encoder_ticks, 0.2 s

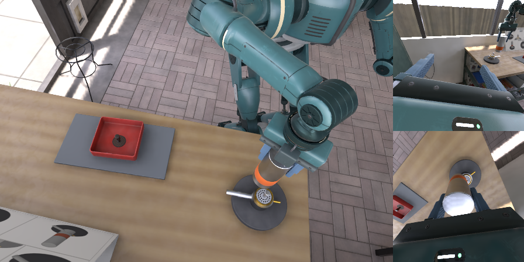R joints -45 129 51 75 -64 96 -110, 496 -397 1008, 0 -1 -100, 80 59 -1, 55. L joints 24 24 17 140 -109 78 -16, 423 183 1065, 72 -69 -7, -69 -69 -22, 110. Torso joints 267. Base. Camera 636 -658 1504, -46 21 -86, 32 95 6
1537,3516,2626,2905,1316,3136,792,55,2326,2326,2237,3639,811,2934,1865,110,267,0,0,2048

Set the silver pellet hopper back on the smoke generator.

1495,3558,2628,2836,1325,3114,754,45,2326,2326,2238,3640,812,2934,1865,110,267,0,0,2048
